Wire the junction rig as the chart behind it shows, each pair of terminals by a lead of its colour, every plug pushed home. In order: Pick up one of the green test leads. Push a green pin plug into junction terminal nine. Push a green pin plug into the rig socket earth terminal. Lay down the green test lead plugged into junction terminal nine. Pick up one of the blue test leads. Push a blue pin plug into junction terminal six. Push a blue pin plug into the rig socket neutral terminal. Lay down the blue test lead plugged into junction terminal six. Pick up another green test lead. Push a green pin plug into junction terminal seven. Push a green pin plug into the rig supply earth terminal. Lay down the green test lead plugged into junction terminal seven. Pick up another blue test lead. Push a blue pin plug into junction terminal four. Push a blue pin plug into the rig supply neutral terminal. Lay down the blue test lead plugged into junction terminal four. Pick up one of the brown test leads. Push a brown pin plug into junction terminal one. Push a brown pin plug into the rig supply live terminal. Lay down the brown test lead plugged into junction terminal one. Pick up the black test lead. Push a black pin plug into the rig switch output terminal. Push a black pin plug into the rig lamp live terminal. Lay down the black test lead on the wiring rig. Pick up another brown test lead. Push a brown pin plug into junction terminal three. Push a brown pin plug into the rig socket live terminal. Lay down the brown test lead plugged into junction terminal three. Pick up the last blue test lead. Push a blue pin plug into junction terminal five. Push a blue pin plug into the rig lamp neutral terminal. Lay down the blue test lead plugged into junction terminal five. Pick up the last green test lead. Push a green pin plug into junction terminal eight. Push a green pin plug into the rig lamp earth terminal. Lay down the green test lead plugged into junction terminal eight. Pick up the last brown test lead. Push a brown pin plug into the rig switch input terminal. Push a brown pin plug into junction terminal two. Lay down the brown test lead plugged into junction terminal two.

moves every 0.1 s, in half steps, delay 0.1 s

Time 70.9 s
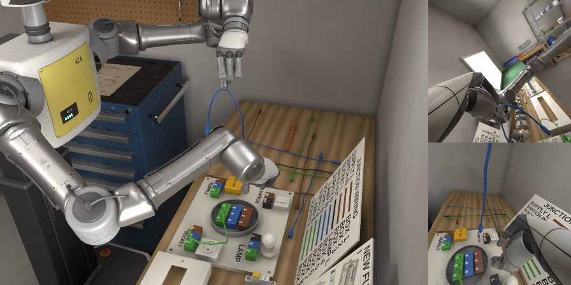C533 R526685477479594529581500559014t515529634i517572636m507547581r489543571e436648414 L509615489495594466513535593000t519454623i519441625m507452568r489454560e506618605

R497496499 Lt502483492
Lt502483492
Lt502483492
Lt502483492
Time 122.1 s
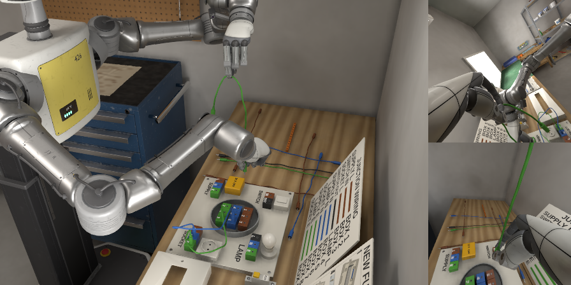C533 R523682498480593532580496559000t517540634i518561635m507548573r489543565e439644418 L513613502495594466514534593000t519453623i521442625m507451568r489453560e503619615

R476502510500504500500t504536482m500500497r500501497 L496514517t502483491
R461506516500508500500t504536482m500500497r500501497 L495528528t502483491
R448510522499510498500t504536482m500500497 L493538535t502483492
R448522522497510499500t504536482m500501497r500501498 L497552538t502483492
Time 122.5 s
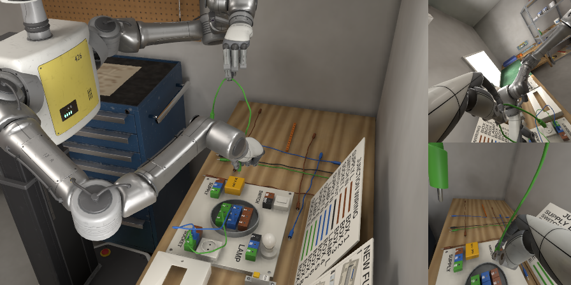C533 R516684502482593533583496555000t517540634i518561635m507548570r489545562e435647415 L513619507495594466514534593000t519453623i521442625m507451568r489453560e501622621

R454534520498510501500t504536482 L505564537t502483491
R469546513500510500500t504536482r500502499 L520578531t502483491
R482554508500508500500t504536482 L534586523t502483491
R492558501500506500500t505537481i507464479 L542590517t502483491
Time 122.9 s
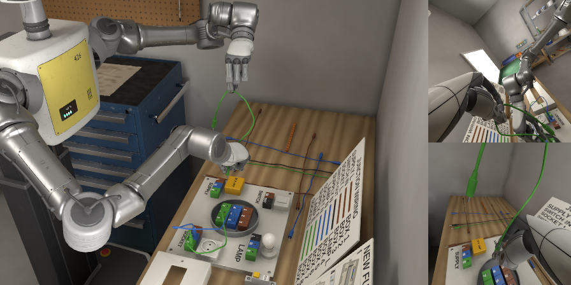C533 R509693505485593533587497550000t517540634i518561635m507549568r489547560e431655415 L517634514495594466514535593000t519453623i521442625m507451568r489453560e496632628

R496560500500506500500t505537481 L546592515t502483491
R497560499t505537481 L539586514t502483491
R497556499499504498500t504537481 L526578511t502483492
R496552500499506498500t505537481 L513564505t502483492
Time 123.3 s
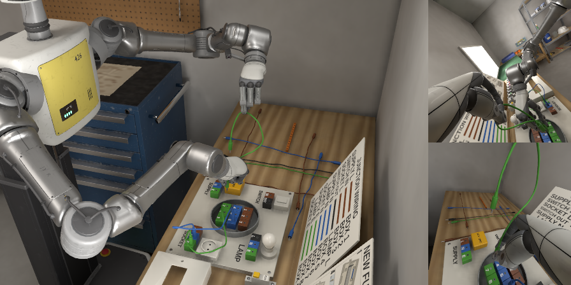C533 R510705505486593533588497547000t517540634i518561635m507549568r489547560e427663417 L525653517494594466514535593000t519453623i521442625m507451568r489453560e493641629

R496546500t505537481 L503548501t502483491
R497534499500504500500t505537481 L497532499t502483491
R497520499t505537481 L497520497t502483491
R497508499t505537481 Lt502483491
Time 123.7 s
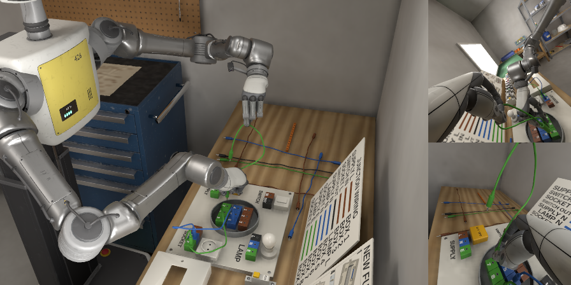C533 R509713505487593534590497544000t517540634i518561635m507549568r489547560e425667419 L526661517495594466514534593000t519453623i521442625m507451568r489453560e491645629

Rt505537481 Lt502483491
Rt505537481 L496498500t502483491
Rt505537481 Lt502483492
Rt505537481 L497498499t502483492
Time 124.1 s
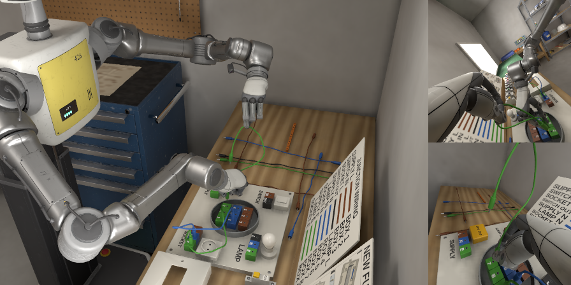C533 R509713505487593534590497544000t517540634i518561635m507549568r489547560e425668419 L526661517495594466514534593000t519453623i521442625m507451568r489453560e491646630

Rt505537481 Lt502483491
Rt505537481 Lt502483491
Rt505537481 Lt502483491
R497502499t505537481e506492499 Lt502483491
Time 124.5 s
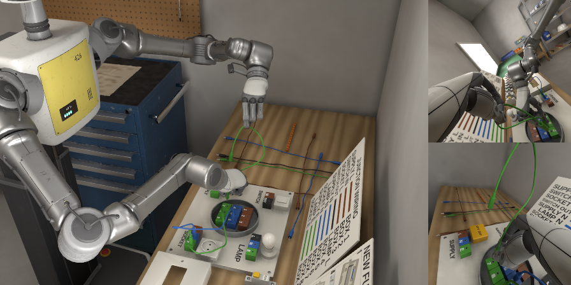C533 R509713505487593534590497544000t517540634i518561635m507549568r489547560e425668419 L526661517495594466514534593000t519453623i521442625m507451568r489453560e491645629

R497510499498500501500t505537481e505496502 Lt502483491
R497516499t505537481e504502505 Lt502483492
R496520500t505537481 Lt502483492
R496518500t505537481 Lt502483491
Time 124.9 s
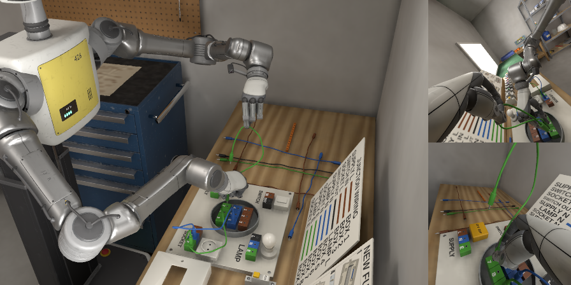C533 R509717505486593533590498544000t517540634i518561635m507549568r489547560e425668420 L526661517495594466514534593000t519453623i521442625m507451568r489453560e491646629

R497516499t505537481 Lt502483491
R497514499t505537481 Lt502483491
R497510499t505537481 Lt502483491
R497506499t505537481 Lt502483491
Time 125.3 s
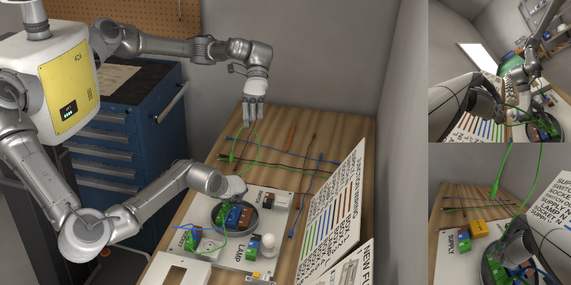C533 R509720505486593533590497544000t517540634i518561635m507549568r489547560e425669421 L526661517495594466514534593000t519453623i521442625m507451568r489453560e491646629

R497504499t505537481 Lt502483492
Rt505537481 Lt502483492
Rt505537481 Lt502483491
Rt505537481 Lt502483491
R496504500t505539479i508461477 Lt502483491
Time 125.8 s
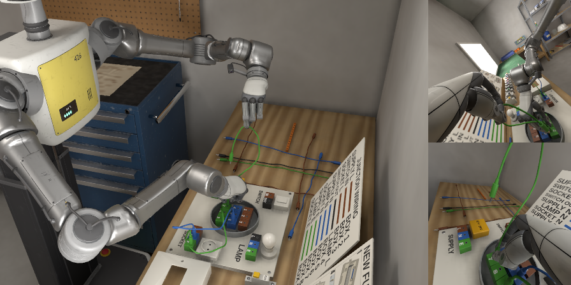C533 R509720505487593533590497544000t517540634i518561635m507549568r489547560e425670421 L526661517495594466514534593000t519453623i521442625m507451568r489453560e491646629

R495510498t505540479 Lt502483491
R495516498t505540479i508460476 Lt502483491
R495518498t505539479 Lt502483492
R494522496t505539479 Lt502483492
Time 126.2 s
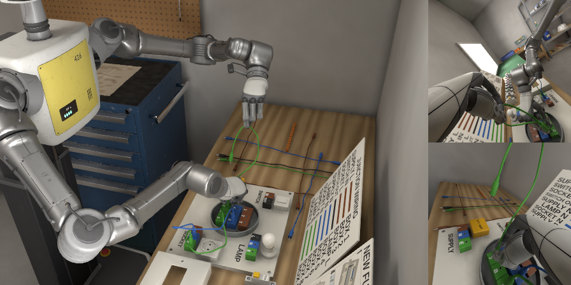C533 R509721505487593533590497544000t517540633i518561635m507549568r489547560e424670421 L526661517495594466514534593000t519453623i521442625m507451568r489453560e491646629

R494524496t505539479 Lt502483491
R494522496t505539479 Lt502483491
R492520497t505539479 Lt502483491
Rt505539479 Lt502483491
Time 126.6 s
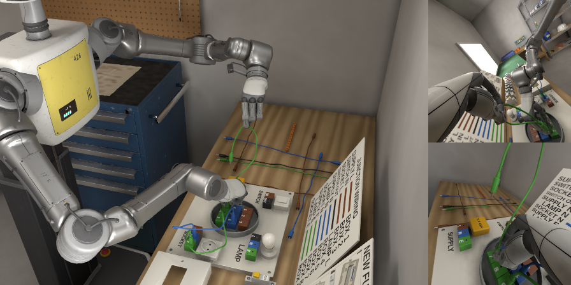C533 R509723505487593534590496544000t517541633i518561635m507549568r489547560e424671421 L526661517495594466514534593000t519453623i521442625m507451568r489453560e491646629

Rt505539479 Lt502483491
Rt505539479 Lt502483492
R495516498t504534483i507464480 Lt502483492
R496508500t503527488i505471486m500500499r500500499 Lt502483491
R497502499t502519493i504478491 Lt502483491
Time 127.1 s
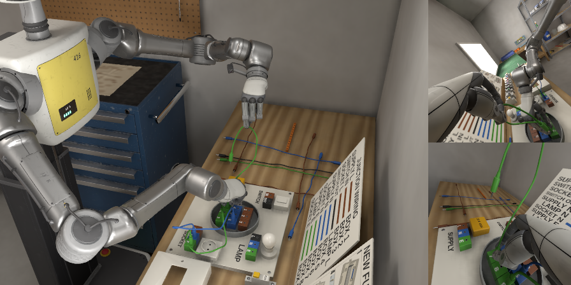C533 R509723505487593533590496544000t517541633i518561635m507549568r489547560e424671421 L526661517495594466514534593000t519453623i521442625m507451568r489453560e491646629

R498498501t501513496i502484495 Lt502483491
R497496499t501511497i502488496 Lt502483491
R497494499t501509497i502491497r500500501 Lt502483491
R497494499t501508498i502492498m500500501 Lt502483492
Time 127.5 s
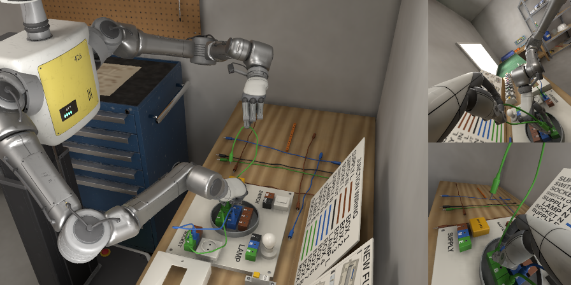C533 R509722505486593533590497544000t517538634i517561636m507549567r489547559e424671421 L526661517495594466514534593000t519453623i521442625m507451568r489453560e491646629

R497494499t501507498i501493498 Lt502483492
Ri500494498m500500502r500499502 Lt502483491
Rt501506498m500499503 Lt502483491
Ri501495498m500499503r500499503 Lt502483491
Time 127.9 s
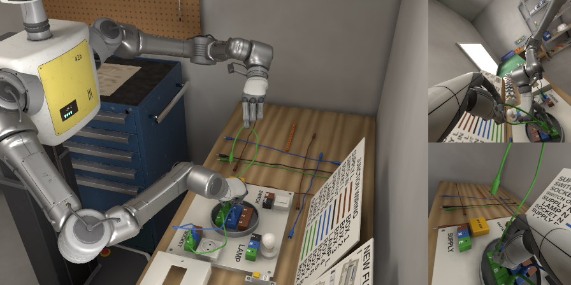C533 R509722505486593533590498544001t516538634i517562636m507548569r489546562e424670421 L526661517495594466514534593000t519453623i521442625m507451568r489453560e491646629

Rt501505499m500499503 Lt502483491
Rm500500503r500499502 Lt502483491
R497494499r500499502 Lt502483492
Ri500495499 Lt502483492
Rm500500501 Lt502483491
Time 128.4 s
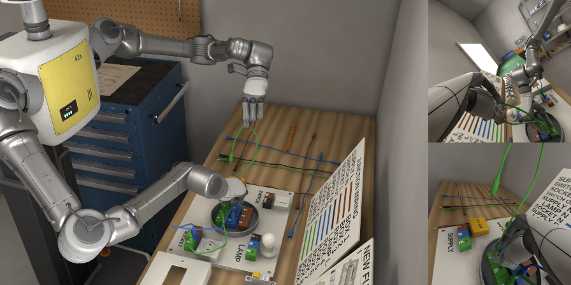C533 R509722505486593533590498544001t516538635i518562636m507548573r489545565e424670421 L526661517495594466514534593000t519453623i521442625m507451568r489453560e491646629

Rr500500501 Lt502483491
Lt502483491
Rt501504499i501496499 Lt502483491
R497496499t500502500i500498500 Lt502483491
R497494499t500499500i500501500r500500499 Lt502483492
R501486493 Lt502483492
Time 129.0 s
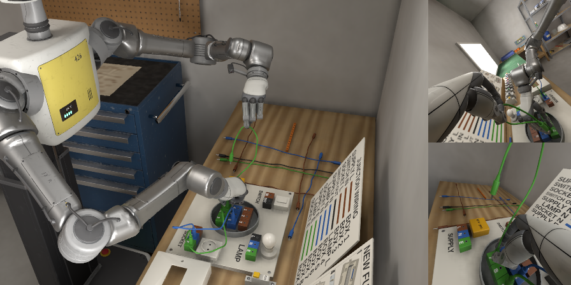C533 R509721505486593533590497544002t516537635i517563637m507548574r489545566e424670421 L526661517495594466514534593000t519453623i521442625m507451568r489453560e491646629

R505476485t500499500 Lt502483491
R507454475500502500500t500499500i500501500 L495498493t502483491
R508432468500504500500t499497500i499504500m500500502r500499503 L494498485t502483491
R505416461501508502500t499494499i499507499m500499504r500499504 L487498471t502483491e512498477
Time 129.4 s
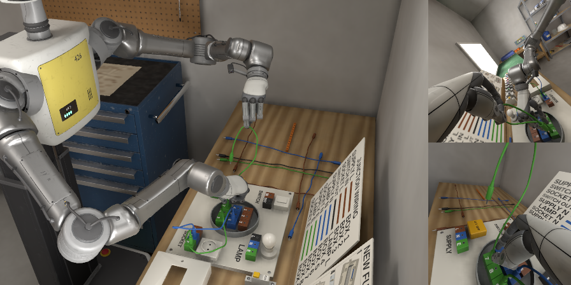C533 R511714501487593533590497543003t516536635i517563636m507548574r489544565e425665417 L526661517495594466514534593000t519453623i521442625m507451568r489453560e492646629

R501410456499510503500t499493499i499508499r500499505 L483498455t502483491
R494414446499512503500t499496500m499499503 L480496437t502483492
R489424437499512503500i500503500m499500502r500500502 L477496425t502483492
R484440433501512502500m500500502 L474498420t502483491
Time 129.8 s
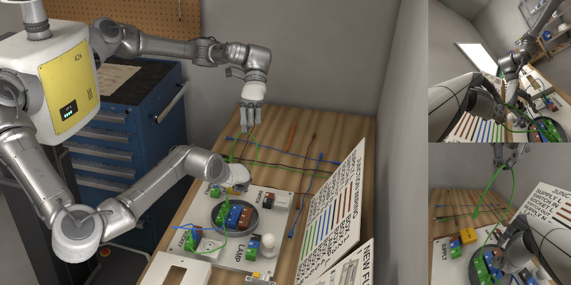C533 R511697491488593534593499536013t515529634i516571635m507546578r489543570e423656408 L523661506495594466514534593000t519453623i521442625m507451568r489453560e495646620

R482452436501512502500 L474498424t502483491
R483468451499508503500 L479498435t502483491
R489478468499504503500 L483498451t502483491
R495488487 L489498468t502483491
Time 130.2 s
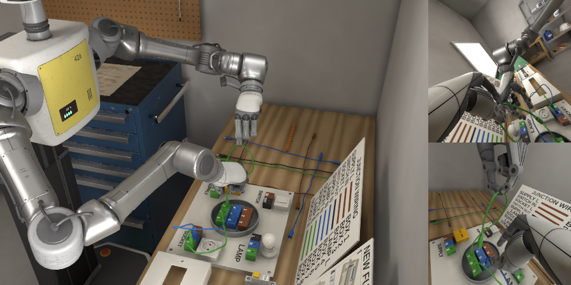C533 R508688479490593534596500529013t515529635i516572635m507547580r489543571e418651402 L518661491495594467514534593000t519453623i521442625m507451568r489453560e498648609

L492498482t502483492
L494498492t502483492
Lt502483491
Lt502483491
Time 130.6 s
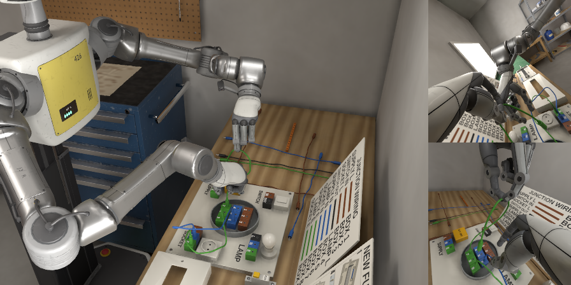C533 R508687478489593534596500529013t515529635i516572635m507547580r489543571e417650401 L517661488495594466514534593000t519453623i521442625m507451568r489453560e499648607

Lt502483491
Lt502483491
Lt502483491
R498500501 Lt502483492
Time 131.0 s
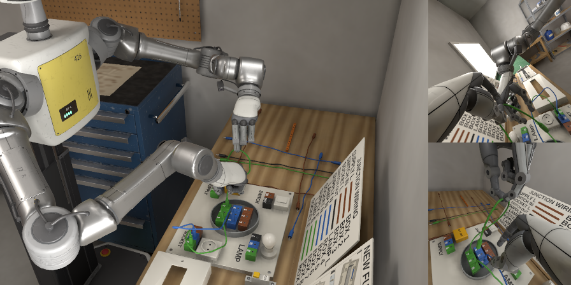C533 R508688478489593534596501529013t515529635i516572635m507547580r489543571e417650401 L517661487495594466514534593000t519453623i521442625m507451568r489453560e499648607

R499500503 L499498503t502483492
Lt502483491
Lt502483491
Lt502483491
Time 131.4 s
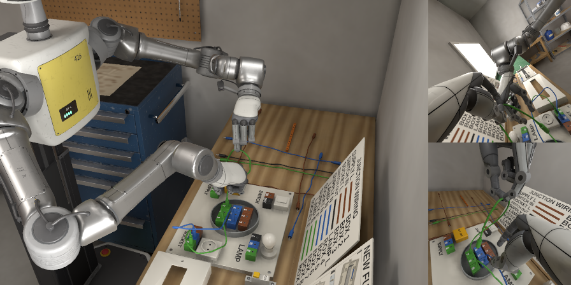C533 R508688479489593534596501529013t515529635i516572635m507547580r489543571e418651402 L518661488495594466514534593000t519453623i521442625m507451568r489453560e499648607

Lt502483491
Lt502483491
R498500505501502502500t500498499i500502500 Lt502483492
R498500516505502507500t500495499i500505500 Lt502483492
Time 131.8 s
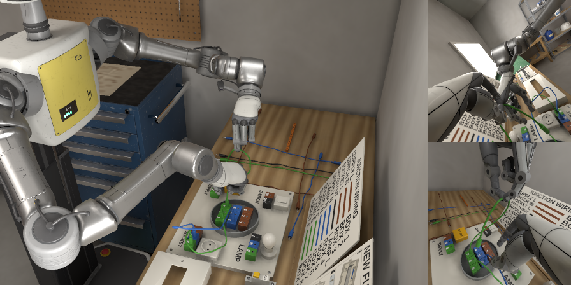C533 R508688479489593534596501529014t515529635i516572635m507547580r489543571e418651402 L518661488495594466514534593000t519453623i521442625m507451568r489453560e499648607

R495500530507500512500i500504500 Lt502483491
R491500550509500516500e530498520 Lt502483491
R489500555508500514500 Lt502483491
R489498546 Lt502483491
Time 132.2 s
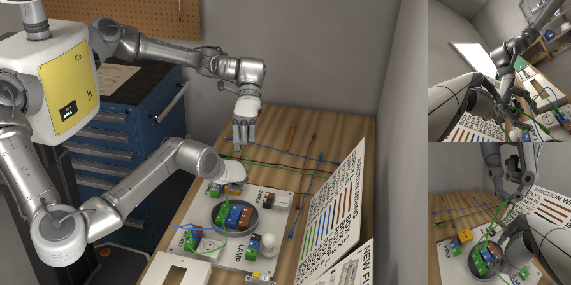C533 R507688486481590539596508529020t514525634i517576635m507547580r489543571e423651405 L518661488495594466514534593000t519453623i521442625m507451568r489453560e499648607

R491498525 Lt502483491
R494498511 Lt502483492
Lt502483492
Lt502483491
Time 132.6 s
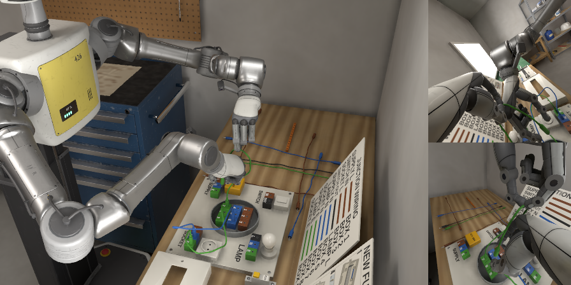C533 R506688491480589540595509529020t514525634i517576635m507547580r489543571e424652406 L517661488495594466514534593000t519453623i521442625m507451568r489453560e499648607

Lt502483491
Rt500501500i499498500 Lt502483491
R498498501503500501500t501504501i500496500 Lt502483491
R499498503504500500500i500495500 Lt502483491
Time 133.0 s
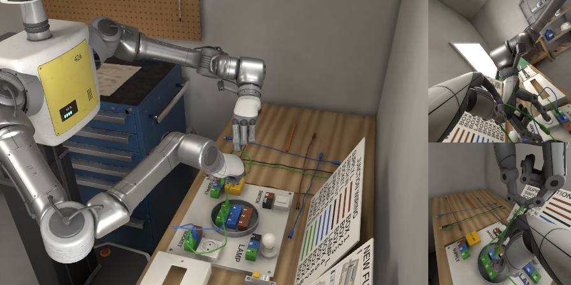C533 R506688491479589541595509529019t514525634i516575635m507547580r489543571e424652406 L518661488495594466514534593000t519453623i521442625m507451568r489453560e499648607

Rt500504500i500495500 Lt502483492
Rt501505500i500495500 Lt502483492
Rt501505500i500495500 Lt502483491
Ri501495500 Lt502483491
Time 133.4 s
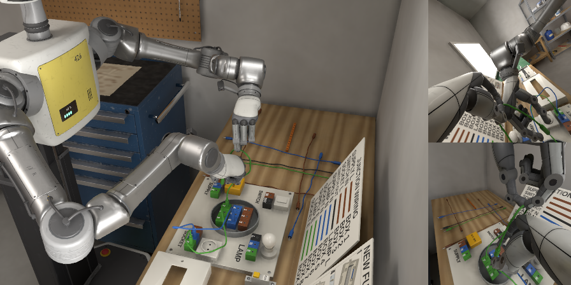C533 R506688492479588542595509529011t515531634i516569635m507547580r489543571e423652407 L518661488495594466514534593000t519453623i521442625m507451568r489453560e499648607

Rt501504500i501495500 Lt502483491
Rt501504500i501495500 Lt502483491
Rt501504500i500495500 Lt502483491
Rt501504500i500495500 Lt502483492
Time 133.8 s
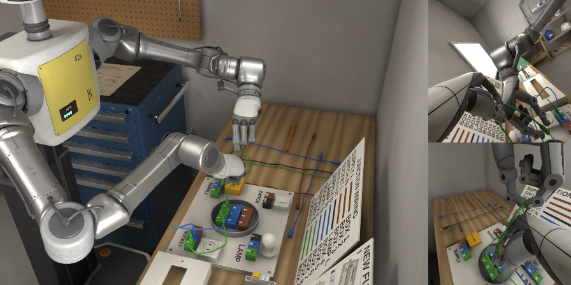C533 R506688492479588542595508529003t516536634i518563636m507547580r489543571e423652407 L518661488495594466514534593000t519453623i521442625m507451568r489453560e499648607

Rt500503499i500497499 Lt502483492
Rt502518494i503483493m500500498r500500498 Lt502483491
Rt503531486i506470484m500500496r500500497 Lt502483491
Rt504537481i507465479r500500497 Lt502483491
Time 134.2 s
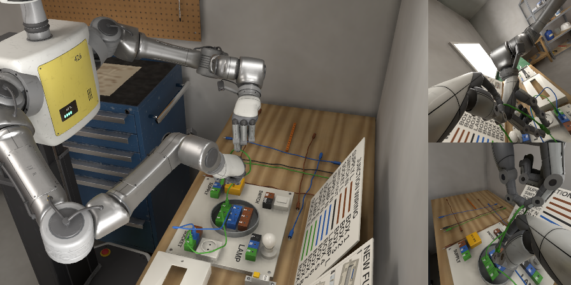C533 R506688492479588542595508529000t516538634i517560635m507547579r489543570e423652406 L518661488495594466514534593000t519453623i521442625m507451568r489453560e499648607

Rt504536482i507466480m500500497r500500497 Lt502483492
Rt504536482i507465480m500500497r500500497 Lt502483492
R498500505t504535482m500500497r500500497 L497500508t502483491
R494500518t504536482m500500497r500501497 L494506527t502483491
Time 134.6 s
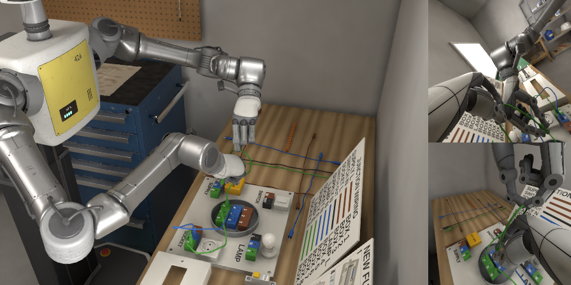C533 R506688492479588542595508529000t517539634i518560635m507547574r489543566e424652407 L518661488495594466514534593000t519453623i521442625m507451568r489453560e499648607

R491502534498500496500t504535482m500500497r500501497 L491514550t502483491
R488502553498500494500t504535482m500500497r500501497 L487524577t502483492
R487504566496502495500t504535482m500500497 L485528593t502483492
R487504571496502495500t504535482m500501497r500501498 L483530598t502483491
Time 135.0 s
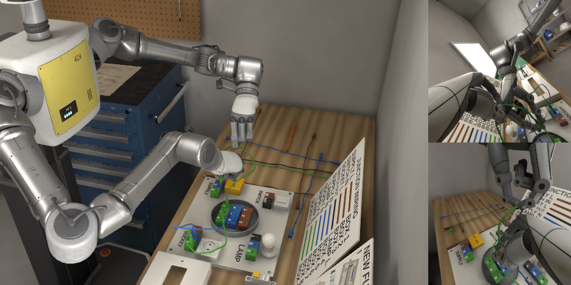C533 R505689499481589541596507529000t517539633i518560635m507547571r489545562e426656411 L516665500495594466514534593000t519453623i521442625m507451568r489453560e493650621

R487504571497500493500t504535482 L483530598t502483491
R485504567497500493500t504535482m500501499r500502499 L485532598t502483491
R486506565497500493500t504535482 L484534596t502483492
R486514565496500495500t504535482 L485540593t502483492
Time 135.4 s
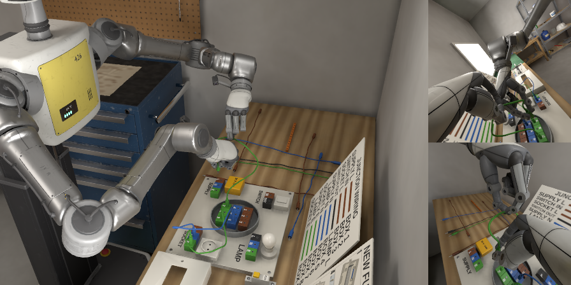C533 R503690514486591539596503528000t517540633i518560635m507548568r489546560e431662420 L513672520495594466514535593000t519453623i521442625m507451568r489453560e483650640

R488526557496500495500t504535482 L486552584t502483491
R489542541498500494500t504535482 L489568570t502483491e453506548
R492556523497500493500t504535482 L491578550t502483491
R495564509t504535482 L494580527t502483491
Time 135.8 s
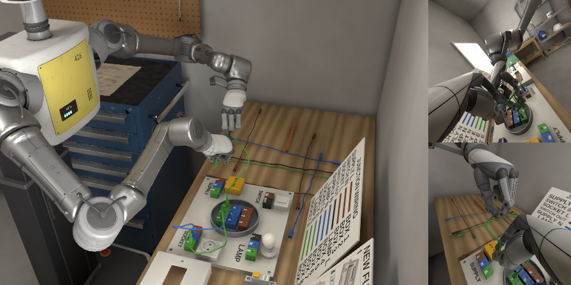C533 R501697524489593536596501528000t517540633i518560635m507548568r489547560e431669427 L511684537495594466514535593000t519453623i521442625m507451568r489453560e472652651

R494564502498500496500t503535482 L496572510t502483491
R497558497498502496500t503535482 L499560503t502483492
R497546499498502496500t503535482 L497548499t502483492
R496530500t503535482e492510506 L497532499t502483491
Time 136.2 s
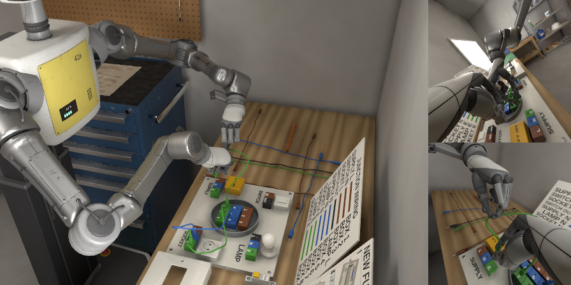C533 R501710525492593535596499527000t517540633i518560635m507548568r489547560e427676430 L511698539495594466514535593000t519453623i521442625m507451568r489453560e469658650

R497516499499500498500t503535482 L496518500t502483491
R497506499t503535482 Lt502483491
Rt503535482i507464479 Lt502483491
R497498499t503535482 Lt502483491
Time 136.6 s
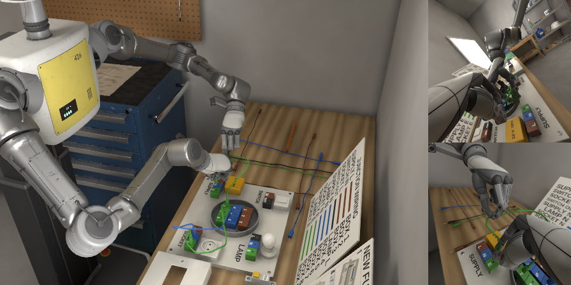C533 R501714525492594534596498527000t517540633i518560635m507548568r489547560e426677430 L511702540495594466514534593000t519453623i521442625m507451568r489453560e468659650

Rt503535482 Lt502483491
Rt503535482 Lt502483492
Rt503535482 Lt502483492
R497498497t503535482 L497496497t502483491
Rt503535482 Lt502483491
